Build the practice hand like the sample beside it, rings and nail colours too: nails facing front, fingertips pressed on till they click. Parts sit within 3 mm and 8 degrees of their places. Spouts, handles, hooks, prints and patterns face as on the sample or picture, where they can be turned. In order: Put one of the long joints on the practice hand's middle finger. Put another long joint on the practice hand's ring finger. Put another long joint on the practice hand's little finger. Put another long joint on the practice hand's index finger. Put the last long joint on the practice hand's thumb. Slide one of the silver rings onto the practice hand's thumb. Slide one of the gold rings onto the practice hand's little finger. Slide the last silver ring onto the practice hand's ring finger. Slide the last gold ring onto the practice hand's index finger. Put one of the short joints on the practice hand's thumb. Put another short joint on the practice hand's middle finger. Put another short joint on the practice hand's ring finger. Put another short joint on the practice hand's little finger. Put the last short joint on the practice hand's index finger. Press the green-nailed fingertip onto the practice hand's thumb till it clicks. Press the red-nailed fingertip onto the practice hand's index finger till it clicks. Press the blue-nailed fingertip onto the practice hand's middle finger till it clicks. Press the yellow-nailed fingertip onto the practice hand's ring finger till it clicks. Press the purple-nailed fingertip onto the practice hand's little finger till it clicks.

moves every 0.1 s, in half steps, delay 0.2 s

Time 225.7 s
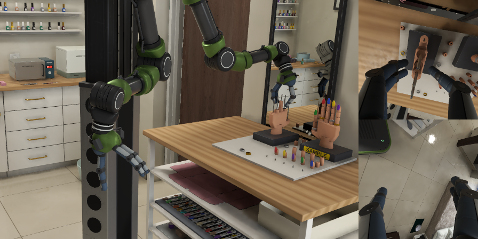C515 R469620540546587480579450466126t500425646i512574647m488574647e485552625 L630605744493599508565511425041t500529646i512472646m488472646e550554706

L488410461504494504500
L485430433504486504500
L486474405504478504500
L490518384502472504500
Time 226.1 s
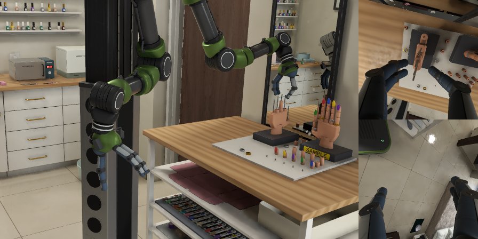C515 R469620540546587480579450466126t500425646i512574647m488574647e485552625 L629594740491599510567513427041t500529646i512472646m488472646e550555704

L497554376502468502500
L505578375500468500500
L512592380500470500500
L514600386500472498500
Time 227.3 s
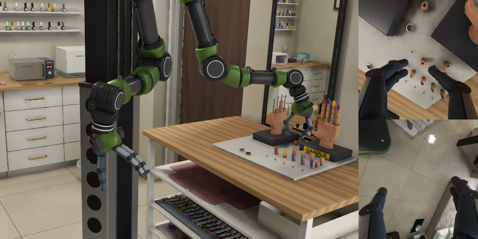C515 R469620540546587480579450466126t500425646i512574647m488574647e485552625 L636633693488599505591513461041t500529646i512472646m488472646e542560686

hold
hold
hold
hold
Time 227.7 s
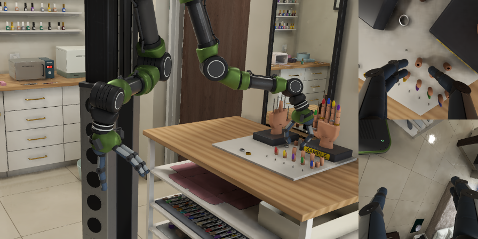C515 R469620540546587480579450466126t500425646i512574647m488574647e485552625 L636638692489599505592512463041t500529646i512472646m488472646e542560685

L498516500t500495500i500505500m500505500
L498532500
L498542500498500500500t500495500m500505500
L498542500t500495500i500505500m500505500
L498532498t500495500i500505500m500505500
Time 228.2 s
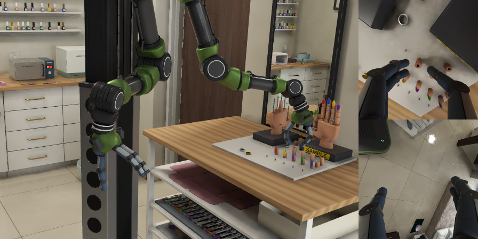C515 R469620540546587480579450466126t500425646i512574647m488574647e485552625 L636641692489599505592512463032t500525646i512476646m488476646e543560686

L498520498t500495500i500505500m500505500
Lt500495500i500505500m500505500
Lt500495500i500505500m500505500
L498500500t500495500i500505500m500505500
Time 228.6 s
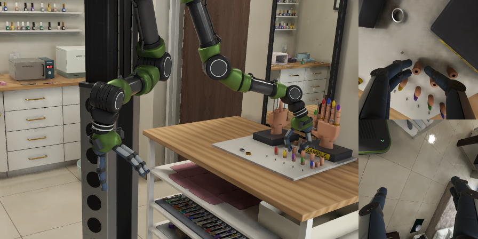C515 R469620540546587480579450466126t500425646i512574647m488574647e485552625 L636646691489599504592511463020t500519646i512481646m488482646e545559686

Lt500495500i500505500m500505500
Lt500495500i500505500m500505500
Lt500495500i500505500m500505500
L498490500t500499500i500505500m500501500
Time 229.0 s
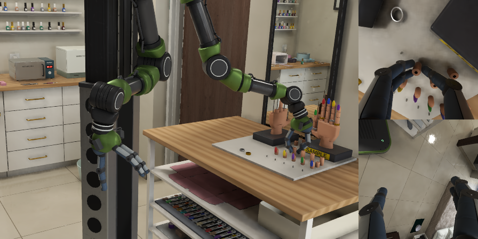C515 R469620540546587480579450466126t500425646i512574647m488574647e485552625 L636646691489599504592511463009t500513646i512487647m488487647e545559686

L496478500t500494497i500504498m500504498
L496460504t500488494i500508496m500509496
L495438511t500485493i500509496m500510496
L493414529500504500500t500487494i500509496m500510496
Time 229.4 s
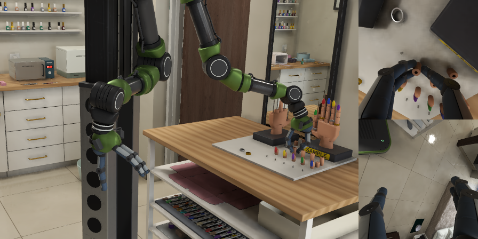C515 R469620540546587480579450466126t500425646i512574647m488574647e485552625 L636645692489599504592511463007t500512646i512489647m488488647e544560686

L487396548500510500500i500510496
L483384566500514502500m500511496
L482382578500516502500t500486494i500511495m500512495
L479384589500518502500i500512495
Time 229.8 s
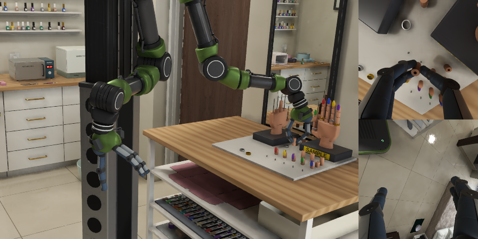C515 R469620540546587480579450466126t500425646i512574647m488574647e485552625 L635629698490599504591511460005t500510645i512489646m488488646e540561687

L477388593500520502500m500512495
L478390599502522500500
L476394601502522500500
L477396605500524500500
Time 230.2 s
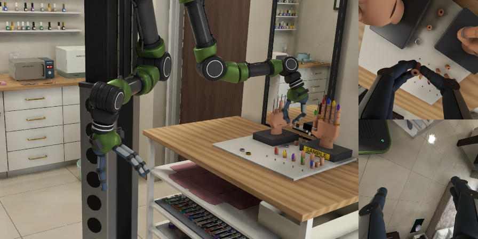C515 R469620540546587480579450466126t500425646i512574647m488574647e485552625 L632614710490599505587512452005t500510645i512489646m488489646e540561691

L475400605500524500500
L475406605500524500500
L474412601500522500500
L479428585500518500500
